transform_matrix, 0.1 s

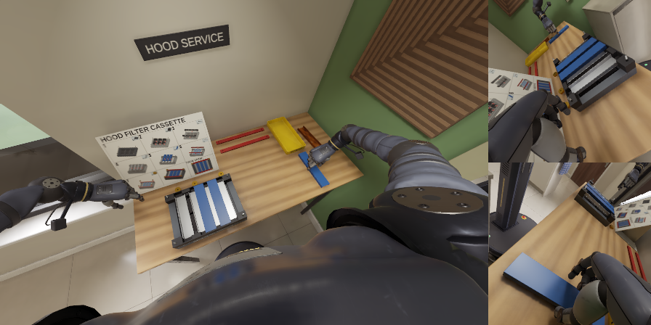R 405 -495 30, -1 0 -100, -7 100 0, 34, tips 15 13 124, 15 80 126, 7 44 74, -10 40 66, -21 39 60. L 438 329 137, 0 0 -100, -7 100 0, 40, tips 15 -9 124, 15 -84 126, 6 -44 74, -10 -40 66, -21 -39 60. Base. Head -18 58. Camera 116 -22 748, 50 -16 -85, -31 -95 0
right matrix: -0.998 -0.068 -0.006 0.405 -0.068 0.998 -0.002 -0.495 0.006 -0.001 -1.000 0.030; gripper: 0.034; thumb: 0.015 0.013 0.124; index: 0.015 0.080 0.126; middle: 0.007 0.044 0.074; ring: -0.010 0.040 0.066; little: -0.021 0.039 0.060
left matrix: -0.997 -0.074 0.001 0.438 -0.074 0.997 -0.001 0.329 -0.001 -0.001 -1.000 0.137; gripper: 0.040; thumb: 0.015 -0.009 0.124; index: 0.015 -0.084 0.126; middle: 0.006 -0.044 0.074; ring: -0.010 -0.040 0.066; little: -0.021 -0.039 0.060
base: 0.000 0.000 0.000
head: -0.315 1.013

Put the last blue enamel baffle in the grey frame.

right matrix: -0.997 -0.078 -0.005 0.405 -0.078 0.997 -0.002 -0.494 0.005 -0.002 -1.000 0.018; gripper: 0.033; thumb: 0.015 0.015 0.124; index: 0.015 0.078 0.126; ring: -0.010 0.040 0.065
left gripper: 0.039; middle: 0.006 -0.044 0.073
head: -0.318 1.011
